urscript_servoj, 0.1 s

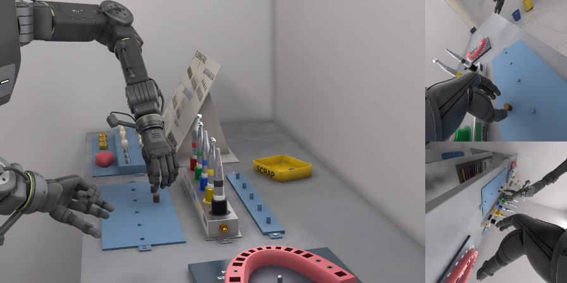R joints 35 87 -74 125 17 9 -27, 422 -241 118, 85 15 -50, -18 98 0, 81, tips 12 -10 103, 20 89 104, 5 90 105, -8 34 55, -18 32 50. L joints 85 67 -123 123 54 -25 18, 392 186 49, -1 0 -100, -58 81 0, 30, tips 12 -18 105, 18 -60 106, 3 -60 105, -11 -61 102, -23 -62 92. Torso joints 810. Base. Camera 807 -1239 514, -19 95 -25, 98 19 -3
servoj([0.6074, 1.5262, -1.2925, 2.1787, 0.2924, 0.1535, -0.4759]) # right
rq_move(0) # right
set_thumb([0.012, -0.010, 0.103]) # right
set_index([0.020, 0.089, 0.104]) # right
set_middle([0.005, 0.090, 0.105]) # right
set_ring([-0.008, 0.034, 0.055]) # right
set_little([-0.018, 0.032, 0.050]) # right
servoj([1.4850, 1.1736, -2.1392, 2.1545, 0.9393, -0.4306, 0.3120]) # left
rq_move(162) # left
set_thumb([0.012, -0.018, 0.105]) # left
set_index([0.018, -0.060, 0.106]) # left
set_middle([0.003, -0.060, 0.105]) # left
set_ring([-0.011, -0.061, 0.102]) # left
set_little([-0.023, -0.062, 0.092]) # left
set_torso([0.810])
set_base([0.000, 0.000, 0.0000])

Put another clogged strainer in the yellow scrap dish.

servoj([0.6072, 1.5264, -1.2924, 2.1788, 0.2932, 0.1537, -0.4768]) # right
set_index([0.020, 0.090, 0.104]) # right
set_middle([0.005, 0.089, 0.105]) # right
set_little([-0.018, 0.033, 0.050]) # right
servoj([1.4140, 1.1509, -2.1229, 2.1115, 0.8681, -0.3981, 0.3510]) # left
rq_move(173) # left
set_thumb([0.012, -0.020, 0.105]) # left
set_index([0.018, -0.058, 0.106]) # left
set_middle([0.003, -0.058, 0.105]) # left
set_ring([-0.011, -0.058, 0.102]) # left
set_little([-0.023, -0.060, 0.092]) # left
set_base([0.000, 0.000, -0.0004])
